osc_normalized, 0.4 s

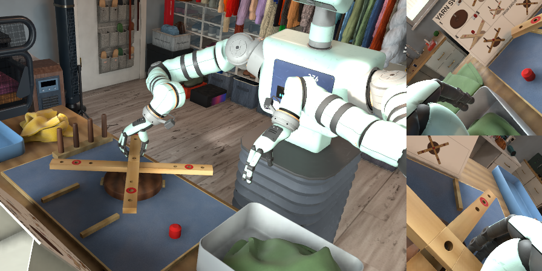R 456 -305 97, 3 4 -100, 76 -65 -1, 26, tips 13 18 105, 18 57 105, 4 57 105. L 394 76 204, 0 -1 -100, -100 1 0, 81, tips 13 10 103, 18 -89 104, 3 -90 105. Base. Camera 1075 446 678, -69 -56 -46, -66 74 9

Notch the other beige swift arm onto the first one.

[0.013, 0.000, -0.001, 0.000, 0.000, 0.000, 0.72, 0.000, 0.000, 0.000, 0.000, 0.000, 0.000, 0.000, 0.000, 0.000, 0.000, 0.000, 0.000, 0.000, 0.000, 0.000, -1.00, 0.000, 0.000, 0.000, 0.000, 0.000, 0.000, 0.000, 0.000, 0.000, 0.000, 0.000, 0.000]
